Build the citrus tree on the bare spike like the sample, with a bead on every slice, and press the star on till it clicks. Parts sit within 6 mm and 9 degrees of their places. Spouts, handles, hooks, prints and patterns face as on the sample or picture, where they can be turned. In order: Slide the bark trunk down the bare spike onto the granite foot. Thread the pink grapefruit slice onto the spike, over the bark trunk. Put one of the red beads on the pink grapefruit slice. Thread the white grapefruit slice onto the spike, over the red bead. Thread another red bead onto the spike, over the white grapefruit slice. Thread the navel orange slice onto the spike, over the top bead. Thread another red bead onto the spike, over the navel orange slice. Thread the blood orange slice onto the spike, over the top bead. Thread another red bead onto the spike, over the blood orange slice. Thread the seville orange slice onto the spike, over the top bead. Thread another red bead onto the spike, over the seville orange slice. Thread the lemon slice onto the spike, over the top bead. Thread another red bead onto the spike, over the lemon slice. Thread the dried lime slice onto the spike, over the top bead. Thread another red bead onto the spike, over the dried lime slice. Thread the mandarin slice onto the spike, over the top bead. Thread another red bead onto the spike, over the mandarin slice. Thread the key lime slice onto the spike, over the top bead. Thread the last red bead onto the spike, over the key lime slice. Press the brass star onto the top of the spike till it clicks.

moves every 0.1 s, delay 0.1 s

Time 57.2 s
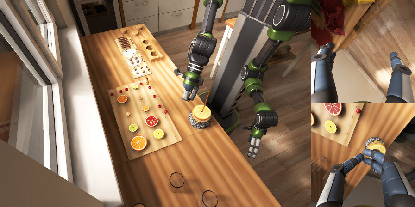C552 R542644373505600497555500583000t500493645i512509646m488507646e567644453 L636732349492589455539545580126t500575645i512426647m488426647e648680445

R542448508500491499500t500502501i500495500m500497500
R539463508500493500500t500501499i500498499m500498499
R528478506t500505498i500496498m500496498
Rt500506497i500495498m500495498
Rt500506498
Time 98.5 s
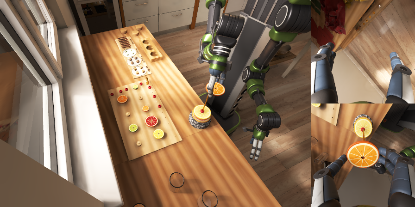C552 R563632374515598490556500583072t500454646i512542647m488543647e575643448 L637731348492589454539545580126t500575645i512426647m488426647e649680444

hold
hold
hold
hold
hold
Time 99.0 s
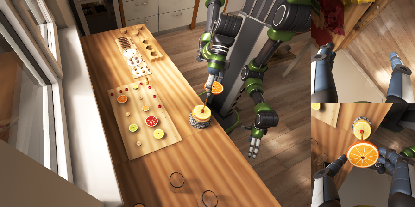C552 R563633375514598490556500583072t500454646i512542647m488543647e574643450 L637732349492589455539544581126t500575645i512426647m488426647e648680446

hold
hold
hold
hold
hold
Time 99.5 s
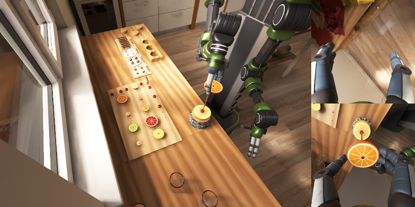C552 R563633376515598490556500583072t500454646i512542647m488543647e574643451 L637732350492589455539545581126t500575645i512426647m488426647e648680446

hold
R497502503
R495505504
R495507504
R497508503
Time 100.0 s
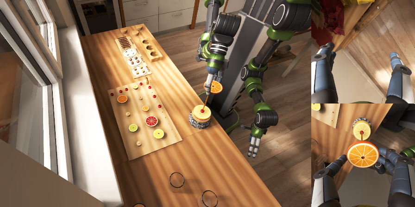C552 R562633376515598490556500583072t500454646i512542647m488543647e574644451 L637732350492589455539545581126t500575645i512426647m488426647e648680446

R499511502
R500515502
R500521502498500498500
R499527502497501496500
R499537502495501493500
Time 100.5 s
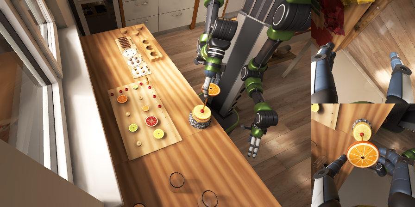C552 R561639376515598489556500583072t500454646i512542647m488542647e573648455 L637732350492589455539545581126t500575645i512426647m488426647e648680446

R499546502493501490500
R499553502493501491500
R499557503495501493500
R500559502
R501558502
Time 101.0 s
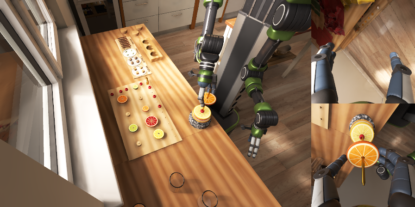C552 R561657376525595482557500582072t500454646i512542647m488542647e573660467 L637732350492589455539545581126t500575645i512426647m488426647e648680446

R501550501499500499500
R500540502
R500525502
Rt500505500m500496500
hold
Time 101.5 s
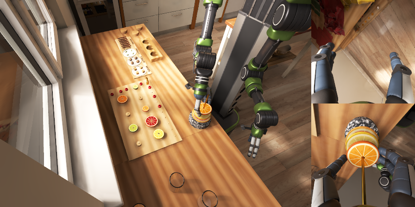C552 R561674376526595482557500582072t500454646i512542647m488542647e574665474 L637732350492589455539545581126t500575645i512426647m488426647e648680446

hold
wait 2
R500498501t500502500i500498500m500498500
R500496502t500499500i500500501m500500501
R496488504t500498500i500502500m500502500
R493482506t500497500i500503500m500503500
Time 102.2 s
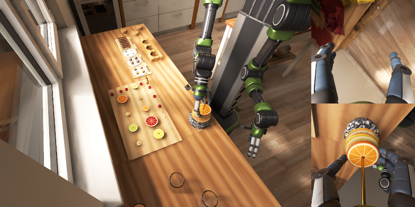C552 R561675376526595482557500582073t500453646i512543647m488543647e574665474 L637732350492589455539545581126t500575645i512426647m488426647e648680446

R493483506t500496500i500504499m500504499
R496489505t500494500i500508500m500508500
Rt500496500i500507500m500507500
hold
hold
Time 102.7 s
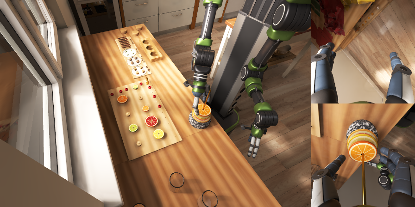C552 R559670378526595481557500582085t500448646i512550647m488550647e573664473 L637732350492589455539545581126t500575645i512426647m488426647e648680446

hold
R488499506t500504500i500497500m500497500
R475500510500501501500t500511500i500489500m500489500
R458504517502503502500t500511500
R447509521503506503500t500511500i500489500m500489500
R440515524506509505500t500512500i500489500m500489500
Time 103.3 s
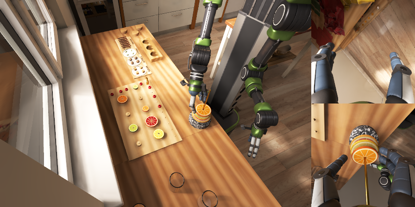C552 R553670380526595482558500581071t500455646i512544647m488544647e571664474 L637732350492589455539545581126t500575645i512426647m488426647e648680446

R437521525508512507500t500512500i500488500m500488500
R436524525509514508500t500512500i500488500m500488500
R437525525510515509500t500503499i500497499m500497499
R439524524509515509500t500505499i500495499m500495499
R444523522509514508500t500502499i500498499m500498499
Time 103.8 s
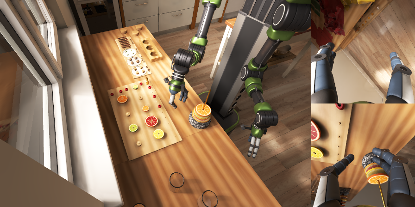C552 R527679389514598489571498570042t500470645i512530647m488530647e563664477 L637732350492589455539545581126t500575645i512426647m488426647e648680446

R451520519507512507500t500505499i500495499m500496499
R459517516506510506500t500504500m500497500
R469512513505508505500t500500501i500500501m500500501
R478508509504506504500t500503500i500498500m500498500
R487504506t500498501i500501501m500500501
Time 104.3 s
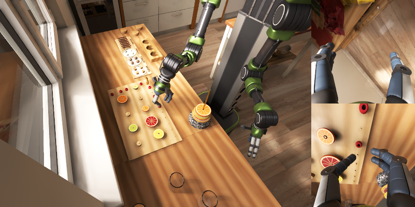C552 R510686395506600496580498560034t500475645i512526646m488526646e560664478 L637732350492589455539545581126t500575645i512426647m488426647e648680446

R493502504t500499500m500499500
hold
hold
hold
hold
hold
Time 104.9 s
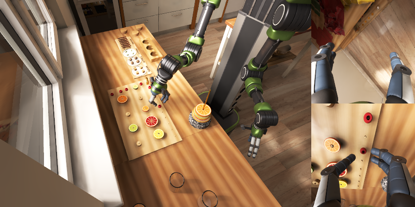C552 R507687397504600498582498557036t500473645i512526647m488526647e559663477 L637732350492589455539545581126t500575645i512426647m488426647e648680446

R501509501t500505500i500495500m500495500
R501519501
R501523501i500494500m500495500
R501520501t500505500i500494500m500495500
R501513501t500505500i500495500m500495500
Ri500494500m500495500
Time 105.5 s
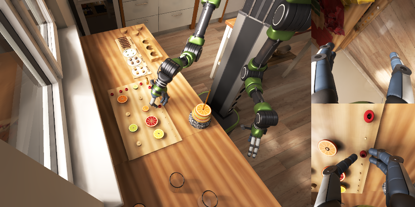C552 R507693397504600498582498557025t500478645i512521647m488521647e560664479 L637732350492589455539545581126t500575645i512426647m488426647e648680446

Rt500505500i500494500m500495500
R500500501t500505500i500494500m500495500
Ri500494500m500495500
Rt500505500i500494500m500495500
Rt500499500i500494500m500499500
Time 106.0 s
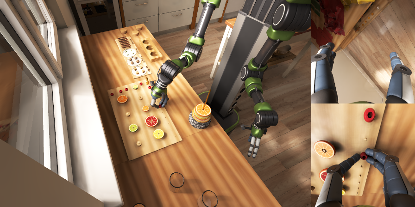C552 R507695397504600498582498557011t500485646i512513647m488514647e560665479 L637732350492589455539545581126t500575645i512426647m488426647e648680446

R500498501t500501499i500497499m500498499
R500488501t500504498i500495497m500496498
R502475500t500508497i500495497m500494498
R510458497499498500500t500506498i500498499m500497499
R520448494499496500500m500497499
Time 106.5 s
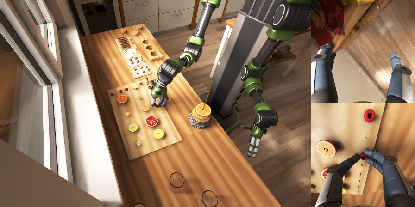C552 R507692397504600498582498557009t500486645i512511646m488512647e560664479 L637732350492589455539545581126t500575645i512426647m488426647e648680446

R530442490499493500500i500498499
R538441487499491500500i500497499m500496499
R543442486499490500500
R545442485499490500500
R546443485499490499500m500495498
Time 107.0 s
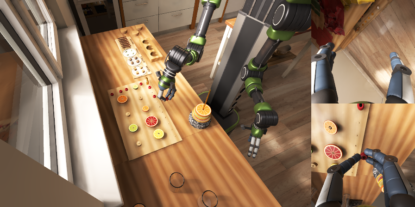C552 R519670392503600497576499565009t500486645i512511647m488513647e562659470 L637732350492589455539545581126t500575645i512426647m488426647e648680446

R546442484499490499500
R546443485499490499500i500496499
R546443485499490499500
R546443485499490499500
R546444485499490499500t500505498
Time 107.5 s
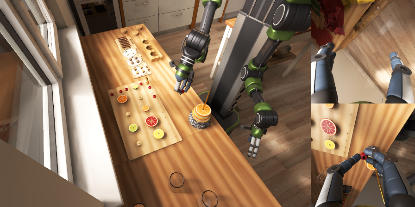C552 R535650386504600496568500573009t500486645i512511647m488513647e565653461 L637732350492589455539545581126t500575645i512426647m488426647e648680446

R546450485499491500500i500496498
R546458485500492500500m500495498
R543470486500494500500
R539480487t500506498
R532489490
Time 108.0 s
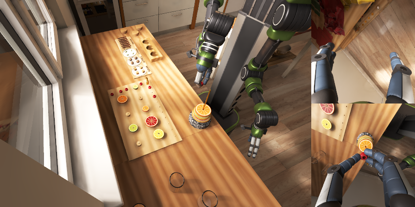C552 R552632380505600496559500581008t500486645i512511647m488513647e571642450 L637732350492589455539545581126t500575645i512426647m488426647e648680446

R524495492
R515498496m500494498
hold
hold
hold
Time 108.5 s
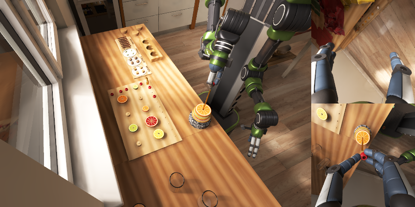C552 R561630376505600496558500582008t500486645i512511647m488513647e576640448 L637732350492589455539545581126t500575645i512426647m488426647e648680446

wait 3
R499503500
R498507499t500504499i500497499m500496498
R497509499i500498499
R498510500t500503499
R499513501m500496499
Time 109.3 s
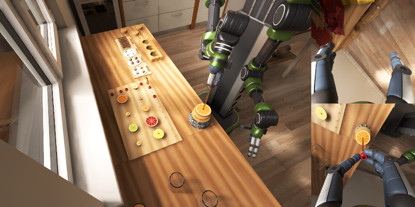C552 R561632376505600496558500582009t500486645i512511647m488513646e576641449 L637732350492589455539545581126t500575645i512426647m488426647e648680446

R500516502499500499500
R500521502498500497500i500498500m500497499
R500525502496500494500
R499532503493500490500
R498540503490500486500
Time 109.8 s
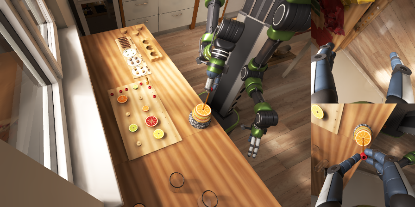C552 R561638375508600495558500582009t500486645i512512647m488513647e576645452 L637732350492589455539545581126t500575645i512426647m488426647e648680446

R498547503489500485500
R498553503490500486500
R500556502493500490500
R500557502
R501551502
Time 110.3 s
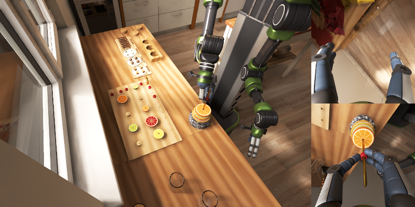C552 R560656376524596483558500582009t500486645i512511647m488513647e572657464 L637732350492589455539545581126t500575645i512426647m488426647e648680446

R501542502
R501526501499500500500
R500513501
hold
hold
